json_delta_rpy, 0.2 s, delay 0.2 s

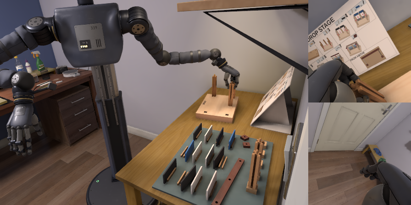R 484 -209 252, 0 0 -100, 100 0 0, 96, tips 15 -12 123, 21 106 124, 4 106 125, -13 107 122, -28 104 102. L 17 752 163, 4 2 -100, -54 -84 -4, 9, tips 16 -29 124, 16 -61 125, 6 -45 62, -10 -43 56, -22 -42 51. Base. Camera 1176 178 664, -90 7 -42, 12 99 -9

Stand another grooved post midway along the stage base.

{"left": {"position": {"x": 0.1, "y": 0.2, "z": -8.7}, "grip": 0.00}}
